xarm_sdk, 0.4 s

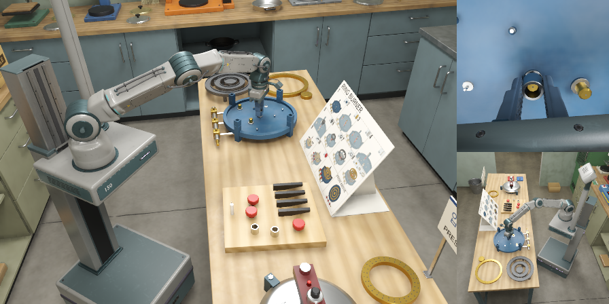R 438 584 65, 0 0 -100, 8 -100 0, 23. Base. Camera 1044 -694 922, -41 68 -60, 87 49 -5
arm.set_servo_cartesian([438.4, 583.6, 64.5, 180.0, -0.1, 4.4])
arm.set_gripper_position(179)
base.move(0.0, 0.0, 0.0)

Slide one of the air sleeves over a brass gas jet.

arm.set_servo_cartesian([439.2, 583.4, 61.4, 179.9, -0.2, 4.4])
arm.set_gripper_position(287)
